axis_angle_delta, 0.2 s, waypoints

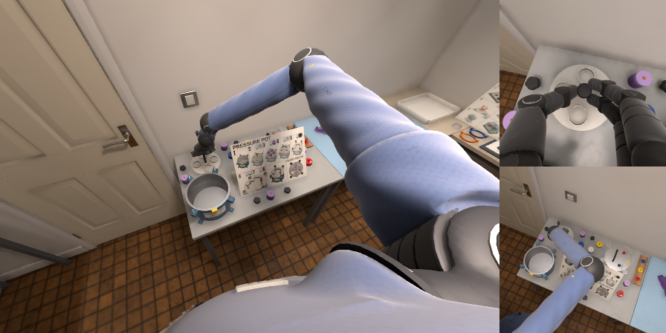R 947 -14 108, 53 13 -84, 24 -97 -1, 14, tips 0 -19 175, 15 18 177, -15 18 177. Base. Head -19 50. Camera 132 -29 908, 60 -21 -77, -33 -95 0

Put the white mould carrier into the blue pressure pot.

position: -0.5 0.2 3.2; rotation: 0.85 -0.52 0.09 0.1; gripper: 0.0; thumb: 0.0 2.6 -1.3; index: 0.0 -2.1 -0.9; middle: 0.0 -2.2 -0.9
base: 0.0 0.0 0.0
head: 0.1 0.0
